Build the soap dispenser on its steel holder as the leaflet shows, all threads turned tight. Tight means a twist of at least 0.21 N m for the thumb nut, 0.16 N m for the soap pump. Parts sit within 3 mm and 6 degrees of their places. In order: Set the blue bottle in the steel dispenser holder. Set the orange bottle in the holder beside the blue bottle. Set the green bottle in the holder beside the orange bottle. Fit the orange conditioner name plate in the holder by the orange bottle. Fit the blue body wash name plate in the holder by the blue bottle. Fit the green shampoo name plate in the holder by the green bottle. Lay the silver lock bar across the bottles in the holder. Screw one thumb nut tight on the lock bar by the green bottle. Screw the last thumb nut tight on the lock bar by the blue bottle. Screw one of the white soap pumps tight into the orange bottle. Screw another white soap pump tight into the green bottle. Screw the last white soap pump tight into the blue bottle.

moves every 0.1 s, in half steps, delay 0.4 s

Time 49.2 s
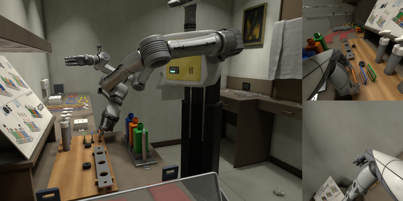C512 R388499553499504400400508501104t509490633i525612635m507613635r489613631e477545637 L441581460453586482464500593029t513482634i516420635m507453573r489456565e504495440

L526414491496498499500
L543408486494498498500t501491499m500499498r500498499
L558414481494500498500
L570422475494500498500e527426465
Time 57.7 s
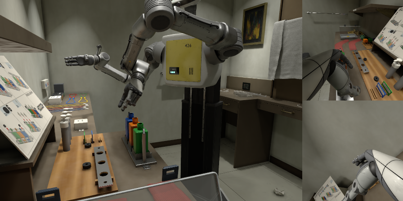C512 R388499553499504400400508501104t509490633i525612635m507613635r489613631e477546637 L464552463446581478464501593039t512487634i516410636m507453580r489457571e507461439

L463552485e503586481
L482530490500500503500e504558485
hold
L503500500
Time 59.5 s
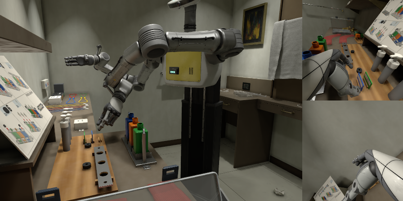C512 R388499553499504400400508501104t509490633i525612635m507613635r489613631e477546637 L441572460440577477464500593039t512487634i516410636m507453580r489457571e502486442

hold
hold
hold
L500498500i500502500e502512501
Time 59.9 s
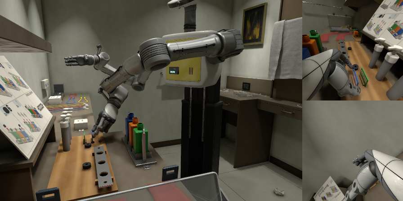C512 R388499552499504400400508501104t509490633i525612635m507613635r489613631e477545637 L435580458440577477464500593039t512487634i516410636m507453580r489457571e504499441

L498498499t500496500i500505500e503516500
Lt501493500i500508500
Lt501490500
Lt501492500i500505500
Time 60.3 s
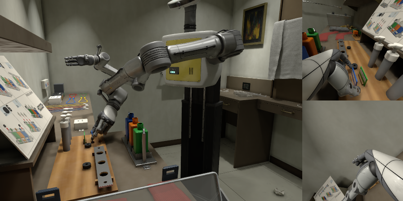C512 R388499553499504400400508501104t509490633i525612635m507613635r489613631e477546637 L434581457440577477465500594039t512487634i516410636m507453580r489457571e505501441

Lt499503500i500502500
Lt499501500i501507499m500500499r500500499
Lt499496499i501510498m500500496r500500497
Lt500493499i501507499
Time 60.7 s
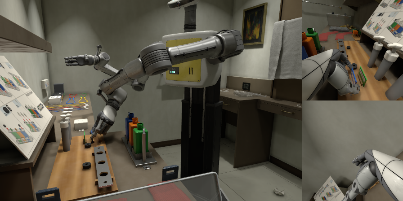C512 R388499553499504400400508501104t509490633i525612635m507613635r489613631e477546637 L434581457440577477465500594029t513481634i516417636m507453580r489457571e505502440

Lt501490498i501507499m500500497r500500497
Lt501490499m500500497r500500497
Lt500491499i500508499m500500497r500500497
Lt500491499m500500497r500500497
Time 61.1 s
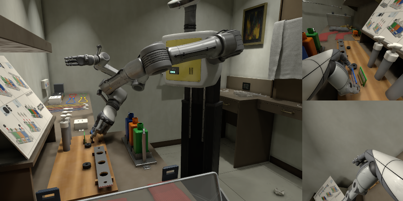C512 R388499553499504400400508501104t509490633i525612635m507613635r489613631e477546637 L434581457440577477465500594030t513483634i517421635m507453578r489456569e505502440

Lt500491499m500500497r500499497
L504496501
Lt501491499i501509499m500500497r500499497
hold
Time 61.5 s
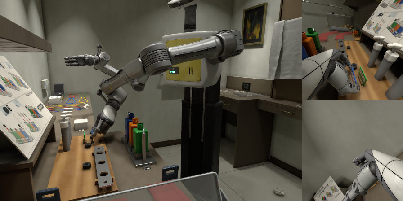C512 R388499553499504400400508501104t509490633i525612635m507613635r489613631e477546637 L434581457440577477465500594029t513482634i517420635m507453574r489456566e505502440

Lt500491499m500499497r500499498
hold
hold
L502474501e502498494
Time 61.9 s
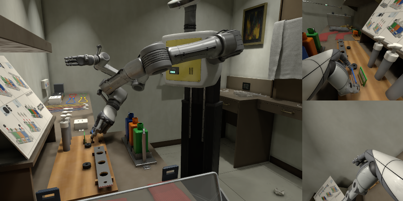C512 R388499553499504400400508501104t509490633i525612635m507613635r489613631e477546637 L434581457440577477465500594029t513482634i516420635m507453571r489455562e505502440

L506450499e503486487
L523432501497500500500e504458480
L544422503496500499500e501432480
L567418504494500498500e499410489
L581420505494500498500e499398494
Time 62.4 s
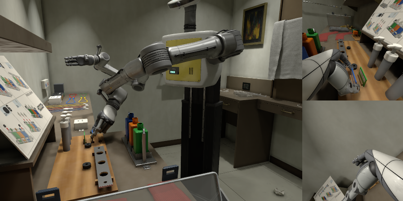C512 R388499553499504400400508501104t509490633i525612635m507613635r489613631e477546637 L434580458440577477465500594029t513482634i516420635m507452568r489454560e505501440

L590424505493498496500e501388506
L596432504493498496500e502378520
L601438504493498496500e504386527
L606444505494498495500e507400532
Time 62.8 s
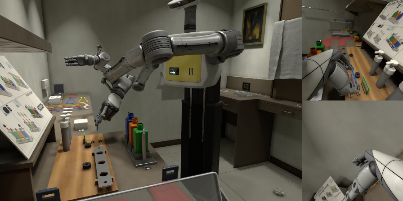C512 R388499553499504400400508501104t509490633i525612635m507613635r489613631e477546637 L442565458440577476465503594029t513482634i516420635m507452568r489454560e506488435

L608456504494498495500e506416536
L607476503493498496500e499440541
L588512503493498496500
L563550503494498495500
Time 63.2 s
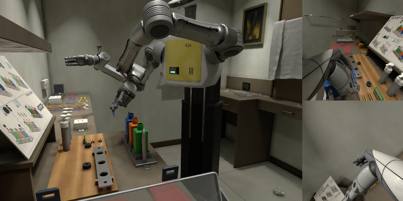C512 R388499553499504400400508501104t509490633i525612635m507613635r489613631e477546637 L461550459441576472465507594029t513482634i516420635m507452568r489454560e507465437

L533584501
L513600500
L504592501e483600496
L504572501e496596476
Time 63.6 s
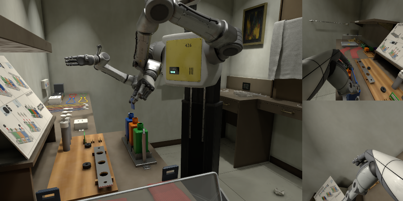C512 R389499553499504400400508501104t509490633i525612635m507613635r489613631e477546637 L481546460442575469466512593029t513482634i516420635m507452568r489454560e507453444

L506540499500500500500e504566477
L506514499
hold
hold
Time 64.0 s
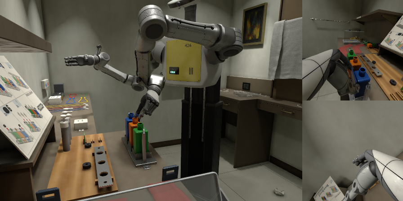C512 R388499553499504400400508501104t509490633i525612635m507613635r489613631e477545637 L485566460444576467465514593029t513482634i516420635m507452568r489454560e502476444

L499510502500498497500e501516496
L497520500501498496500e503530490
L497522500e500526497
L500516500e496516502
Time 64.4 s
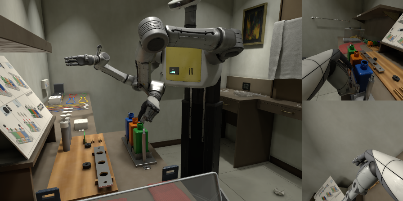C512 R388499553499504400400508501104t509490633i525612635m507613635r489613631e476546637 L485570460444576467465515593029t513482634i516420635m507452568r489454560e502479443

L502514501e500516497
L504512501e505524491
L504508501503500500500e504512493
L502504501506500502500e498492499
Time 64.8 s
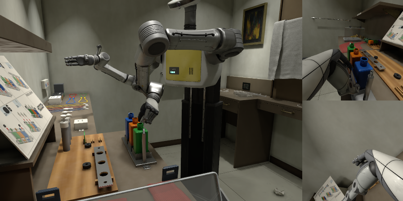C512 R388499552499504400400508501104t509490633i525612635m507613635r489613631e477546637 L484573460446577467464515592029t513482634i516420635m507452568r489454560e503484442

L501502498510500503500
L503504497513500506500
L505504494516500506500
L505506494515500504500
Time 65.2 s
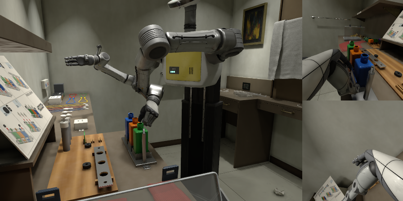C512 R388499552499504400400508501104t509490633i525612635m507613635r489613631e477545637 L484576460446578468464514592029t513482634i516420635m507452568r489454560e503486441

L504506495
L503510497
L503514500t500493499m500499500r500499500
L503516500
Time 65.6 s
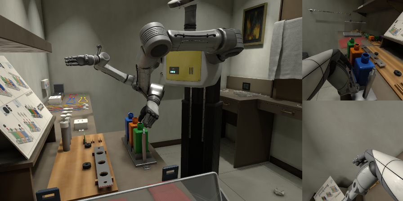C512 R388499552499504400400508501104t509490633i525612635m507613635r489613631e477546637 L485577459443578475464504593029t513481634i516420636m507452568r489454560e506484436

Lt500492499
L503502500
hold
hold
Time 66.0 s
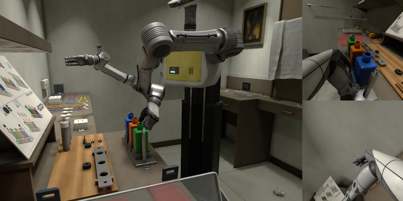C512 R388499553499504400400508501104t509490633i525612635m507613635r489613631e477546637 L484580459443579477464502593029t513481634i516420636m507451568r489454560e506487436

Lt500496500i500504500
Lt500501500i500501500
Li500499500
hold
Lt500501500i500499500
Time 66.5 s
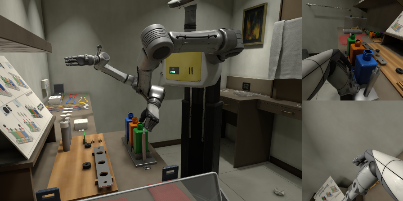C512 R388499553499504400400508501104t509490633i525612635m507613635r489613631e477546637 L485581459443579477464502593030t513482634i516420636m507451568r489453560e506487436

Li500499500
Lt499505500i500495500m500500501
Lt499505500i500493500m500501505r500502505
Lt499503500m500501506r500503507
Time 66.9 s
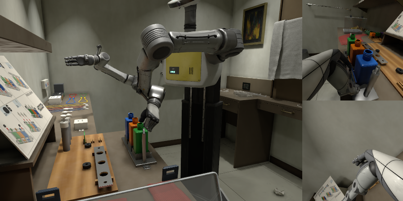C512 R388499553499504400400508501104t509490633i525612635m507613635r489613631e477546637 L485581459443579477464502593032t513483634i516418636m507451568r489453560e506487436

Lt500499500m500500506r500503507
Lt500499500m500500506r500501506
Lm500501505
Lm500501504
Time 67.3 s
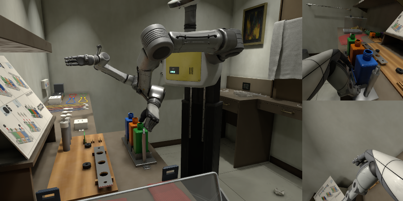C512 R388499553499504400400508501104t509490633i525612635m507613635r489613631e477546637 L485581459443579477464502593039t512488634i516413636m507452571r489455563e506487436

Lr500500501
hold
L512486505t500501500i500499500m500500501
L528466510
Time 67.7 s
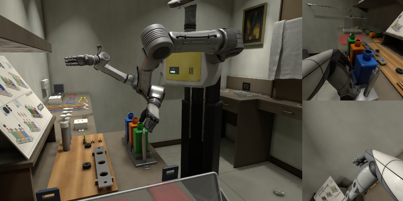C512 R388499553499504400400508501104t509490633i525612635m507613635r489613631e477546637 L485581459443579477464502593039t512487634i516411636m507453579r489457571e506487436

L536440517502500501500
L535416521e496432515
L515404523e494404526
L484402523499500502500e498400530
L451414519e503396537
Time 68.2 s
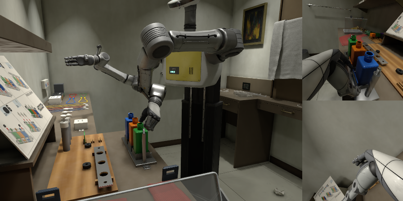C512 R388499552499504400400508501104t509490633i525612635m507613635r489613631e477546637 L487578460443579477464502593040t512488634i516411636m507453580r489457571e506485436

L424432513e506412531
L408454507500500503500
L399476499
L397500492
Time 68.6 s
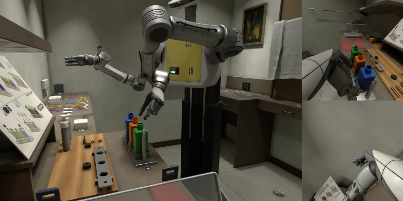C512 R389499553499504400400508501104t509490633i525612635m507613635r489613631e477546637 L489559464442578477464501593040t512488634i516410636m507453580r489457571e505468439

L398520488
L403538485e485554503
L409552481500502503500
L417562478
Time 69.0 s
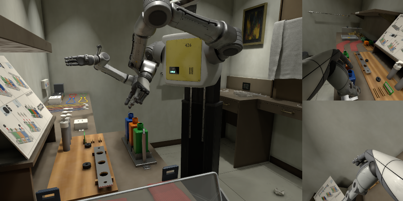C512 R388499553499504400400508501104t509490633i525612635m507613635r489613631e477546637 L468549466442578477464501593040t512488634i516410636m507453580r489457571e506457444

L423568477499502504500e485584506
L434566479e492598494
L450560482e500600484
L469542487500500503500e504574485
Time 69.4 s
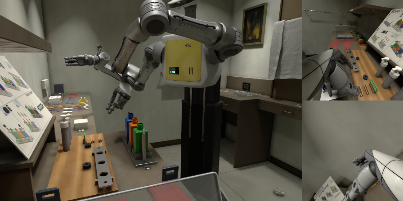C512 R388499553499504400400508501104t509490633i525612635m507613635r489613631e477545637 L448558462442578477464501593040t512488634i516410636m507453580r489457571e502468446

L489520494e504540493
hold
hold
hold
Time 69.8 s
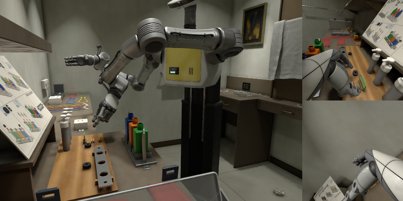C512 R388499553499504400400508501104t509490633i525612635m507613635r489613631e477546637 L435569459441577477464501593040t512488634i516410636m507453580r489457571e502482444

hold
hold
L488518493e503536500
L472538487e507568498
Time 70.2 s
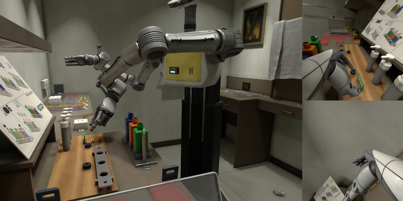C512 R389499553499504400400508501104t509490633i525612635m507613635r489613631e477546637 L434572458440577477464500593040t512488634i516410636m507453580r489457571e502487443

L467546486502500501500e508578499
L472540487e507566504
L485522493e505538504
hold
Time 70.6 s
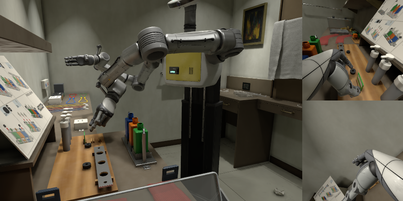C512 R389499553499504400400508501104t509490633i525612635m507613635r489613631e477545637 L432574457440577477464500593040t512488634i516410636m507453580r489457571e503494443

hold
L503498500
Li500501500
Lt500497500i500505500
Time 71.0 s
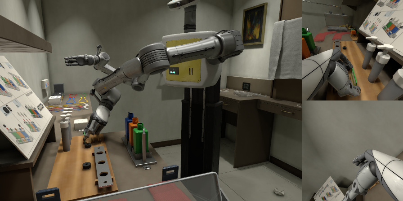C512 R388499552499504400400508501104t509490633i525612635m507613635r489613631e476546637 L427581455440577477464500593040t512488634i516410636m507453580r489457571e504502443

Lt501493500i500508500
Lt501490500i500510500
Lt501492500i500505500
Lt499503500
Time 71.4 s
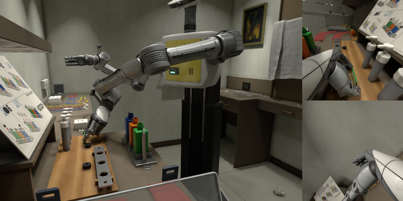C512 R388499553499504400400508501104t509490633i525612635m507613635r489613631e476546637 L427582455440577477464500593040t512488634i516411636m507453580r489457571e504502443

Lt499500500i501507499m500500498r500500499
Lt500495499i501510498m500500496r500500497
Lt500492499i501507499
Lt501489499i501508499m500500497r500500497
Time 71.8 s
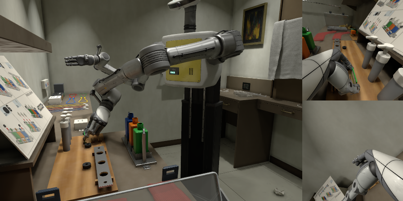C512 R388499553499504400400508501104t509490633i525612635m507613635r489613631e476546637 L427582455440577477464500593029t513481634i516418636m507453580r489457571e504502443

Lt501489499m500500497r500500497
Lt501490499m500500497r500500497
Lt501491499i501510499m500500497r500500497
L503494500t501491499m500500497r500499497
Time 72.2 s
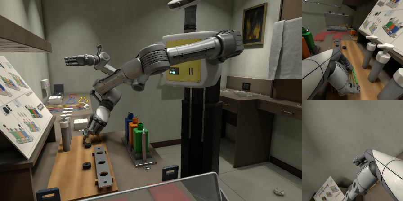C512 R388499553499504400400508501104t509490633i525612635m507613635r489613631e476546637 L427582455440577477464500593030t513483634i517421635m507453576r489457568e504502443

L502474501e504496493
L506450499t501492499i500509498m500500497r500499497e507490482
L519426493497500500500e507462472
L540412484496500499500m500499497r500499498e509436464
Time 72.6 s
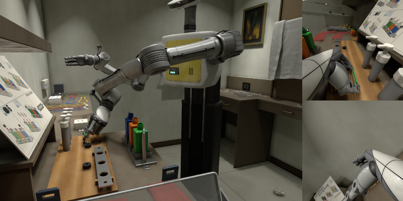C512 R388499553499504400400508501104t509490633i525612635m507613635r489613631e476546637 L427581455440577477464500593029t513482634i517421636m507453572r489456564e504502443

L560412475496500499500
L575420469496500499500e526424444
L588432464494500498500t501490499r499498499e529426449
L593440460e530410460
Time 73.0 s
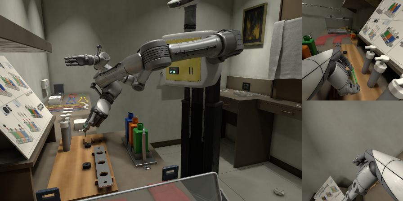C512 R388499552499504400400508501104t509490633i525612635m507613635r489613631e477546637 L430568453440577476464501593030t513483634i516421635m507452569r489455561e506494437

L596448460495498496500e530396473
L600454458495498496500e531394484
L603460458495498496500e537410481
L605466455495498496500e544434472
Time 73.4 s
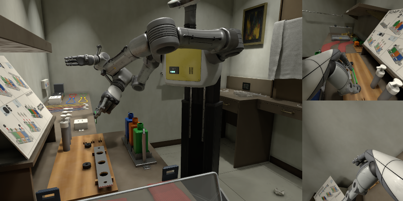C512 R389499552499504400400508501104t509490633i525612635m507613635r489613631e477545637 L447553446440576474465504594030t513483634i516421635m507452568r489453560e513477425

L607474453495498496500e549454463
L607482453495498496500e543448476
L608494455495498496500e538456482
L605508458495498496500
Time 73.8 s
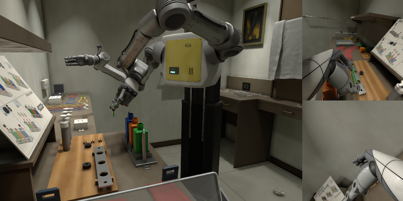C512 R388499553499504400400508501104t509490633i525612635m507613635r489613631e477546637 L467545438441576472465508593030t513483634i516421635m507452568r488453560e521459420

L588536464495498496500
L566564471495498496500
L537590484
L514600496
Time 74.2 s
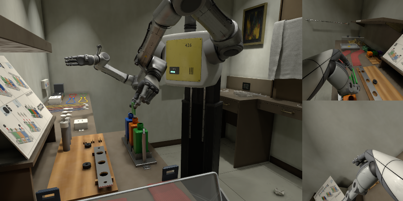C512 R389499552499504400400508501104t509490633i525612635m507613635r489613631e477546637 L486543429442576470465511593030t513483634i516421635m507452568r488453560e528451416

L504592501
L503572503
L504540501
hold
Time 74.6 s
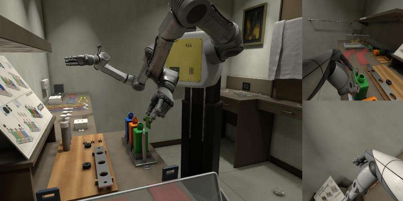C512 R389499552499504400400508501104t509490633i525612635m507613635r489613631e477546637 L497557424444576468465514593030t513483634i516421635m507452568r488453560e529461411

hold
hold
L503510500
L503522500
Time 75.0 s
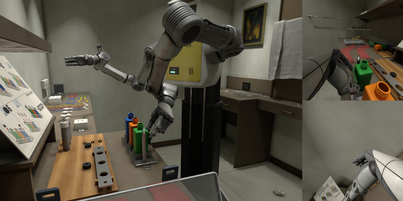C512 R388499552499504400400508501104t509490633i525612635m507613635r489613631e477546637 L497570424444576467465514592030t513483634i516421635m507452568r488453560e525475412

L503524500
L503516500
L503512500
L502512501
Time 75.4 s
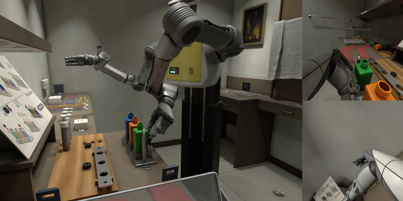C512 R388499553499504400400508501104t509490633i525612635m507613635r489613631e477546637 L497572424444576467465514593030t513483634i516421635m507452568r488453560e525477412

L502510501502500501500
L502504501506500502500
L501502498510500503500
L504502495513500503500
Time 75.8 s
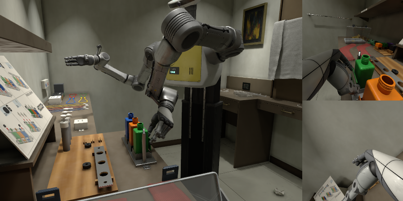C512 R388499553499504400400508501104t509490633i525612635m507613635r489613631e477546637 L497575424444576467465514592030t513483634i516421635m507452568r488453560e524480412

L505504494515500504500
L505504494513500506500
L504506495509500505500
L503510497504500501500
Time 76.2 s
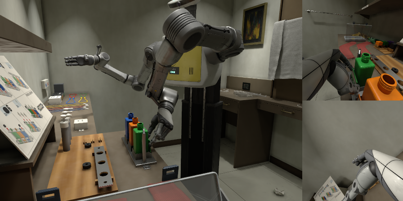C512 R388499553499504400400508501104t509490633i525612635m507613635r489613631e477546637 L497577424443577472464508593030t513483634i516421635m507452568r488453560e527480410

L504514498
L503516500
L503510500
hold
